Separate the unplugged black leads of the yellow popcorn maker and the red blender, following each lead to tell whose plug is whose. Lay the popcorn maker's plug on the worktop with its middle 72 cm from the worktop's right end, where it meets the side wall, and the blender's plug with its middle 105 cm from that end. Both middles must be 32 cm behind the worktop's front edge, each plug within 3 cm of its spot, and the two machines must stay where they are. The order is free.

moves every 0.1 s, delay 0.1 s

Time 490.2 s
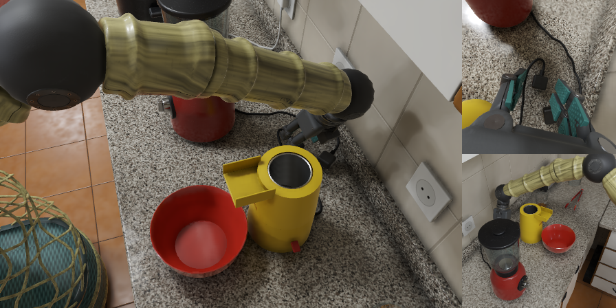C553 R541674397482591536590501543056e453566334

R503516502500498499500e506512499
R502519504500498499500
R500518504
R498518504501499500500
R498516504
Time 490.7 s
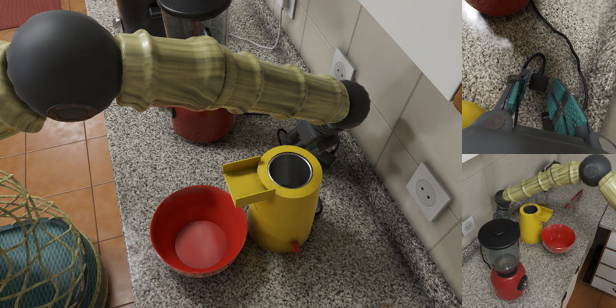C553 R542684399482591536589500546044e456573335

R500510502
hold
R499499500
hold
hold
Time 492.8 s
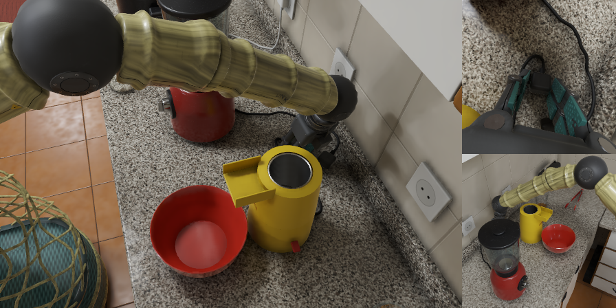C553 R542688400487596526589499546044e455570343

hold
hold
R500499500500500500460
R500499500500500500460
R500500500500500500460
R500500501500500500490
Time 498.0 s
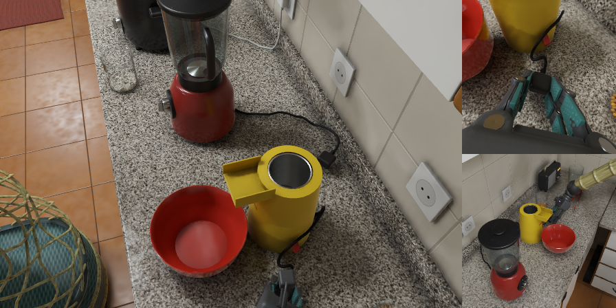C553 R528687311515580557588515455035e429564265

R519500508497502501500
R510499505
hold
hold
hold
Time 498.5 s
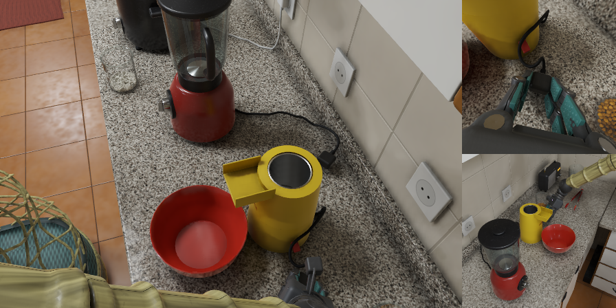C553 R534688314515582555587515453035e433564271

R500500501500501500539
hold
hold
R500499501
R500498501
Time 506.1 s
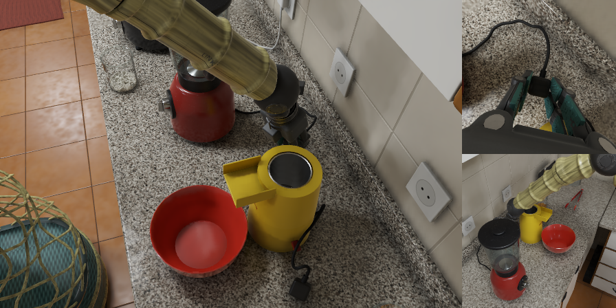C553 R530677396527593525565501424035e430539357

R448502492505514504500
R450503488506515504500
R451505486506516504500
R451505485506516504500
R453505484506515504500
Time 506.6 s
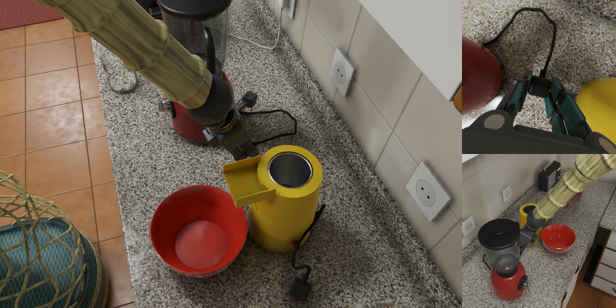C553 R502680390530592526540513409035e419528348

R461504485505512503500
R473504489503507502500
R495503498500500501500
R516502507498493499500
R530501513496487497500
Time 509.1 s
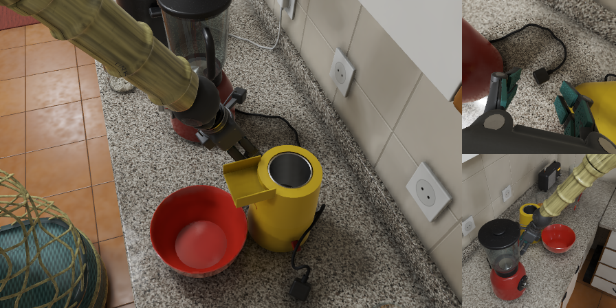C553 R503670387540587530554504416074e414523333

R474482481501503484500
R474485483500503484500e482492464
R479488486499502487500
R485492491498501491500
R493497496498501496500
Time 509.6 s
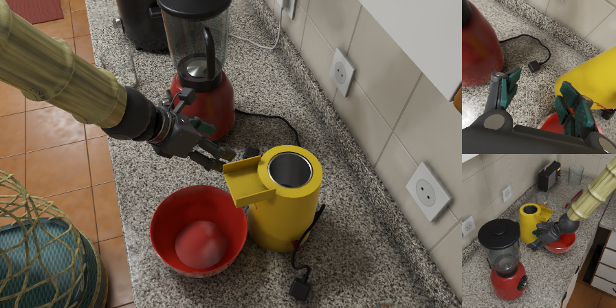C553 R490661378564572528550490414074e405519316

hold
R500500500500500500500
hold
hold
hold
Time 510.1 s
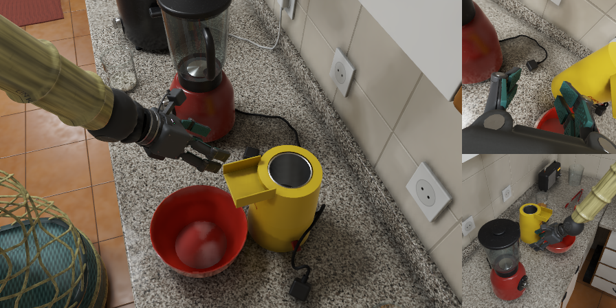C553 R489661377565571527549488414074e405518316

hold
hold
hold
hold
hold
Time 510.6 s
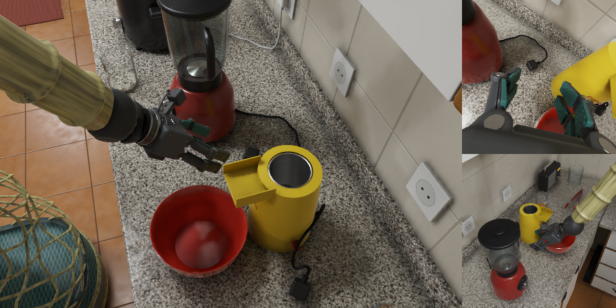C553 R489661377565571527549488414074e405518316

hold
hold
hold
hold
hold
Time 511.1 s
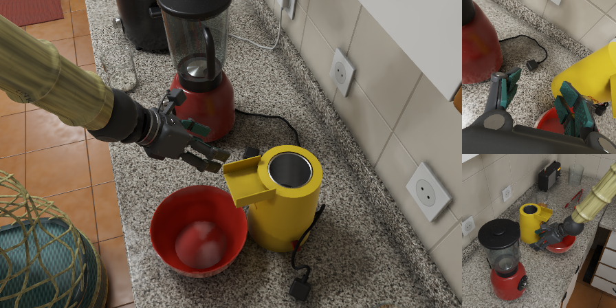C553 R489661377565571527549488414074e405518316

done
